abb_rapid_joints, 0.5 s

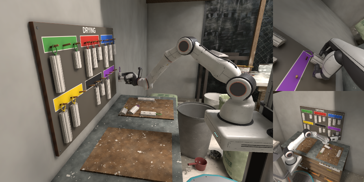R joints 36 52 87 24 -57 100, 786 -516 1045, 100 -10 -1, -10 -100 -1, 25, tips 23 35 155, 24 98 156, 9 64 89, -14 61 80, -31 60 72. Torso joints 537. Base. Camera 506 857 1382, 9 -94 -32, -100 -9 -1
MoveAbsJ [36.4,51.8,87.3,23.5,-57.1,100.0], vmax, fine, tool0;
g_MoveTo 25.2;
Set_thumb [23.0,34.5,155.1];
Set_index [23.6,98.0,156.2];
Set_middle [9.1,64.1,89.2];
Set_ring [-14.1,61.0,79.6];
Set_little [-31.0,59.6,72.1];
Set_torso [537.0];
Set_base [0.0,0.0,0.0];

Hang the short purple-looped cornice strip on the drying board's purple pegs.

MoveAbsJ [34.5,58.0,77.2,25.6,-53.5,96.1], vmax, fine, tool0;
g_MoveTo 9.9;
Set_thumb [23.8,43.2,152.5];
Set_index [24.4,89.7,153.3];
Set_middle [9.1,63.3,88.9];
Set_ring [-14.3,61.4,79.4];
Set_little [-30.4,59.6,72.1];
Set_base [0.0,0.1,0.0];
